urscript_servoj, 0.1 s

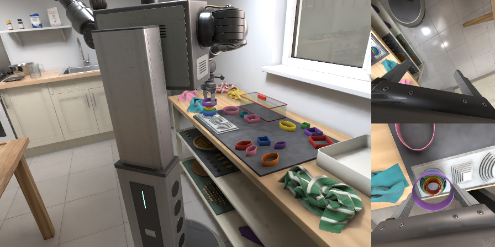R joints 81 -4 -109 58 -70 2 21, 569 -23 125, 0 0 -100, -73 -68 0, 93. L joints -7 132 11 112 -73 38 125, 379 507 499, 0 0 -100, 0 100 0, 110. Torso joints 850. Base. Camera -730 -452 589, 83 38 -40, 39 -92 -8
servoj([1.4181, -0.0729, -1.8944, 1.0060, -1.2247, 0.0342, 0.3645]) # right
rq_move(39) # right
servoj([-0.1252, 2.2963, 0.1839, 1.9582, -1.2657, 0.6615, 2.1806]) # left
rq_move(0) # left
set_torso([0.850])
set_base([0.000, 0.000, 0.0000])

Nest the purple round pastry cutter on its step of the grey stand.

servoj([1.3687, -0.0930, -1.9230, 0.9391, -1.1830, 0.0278, 0.3280]) # right
rq_move(52) # right
set_base([0.000, 0.000, 0.0001])
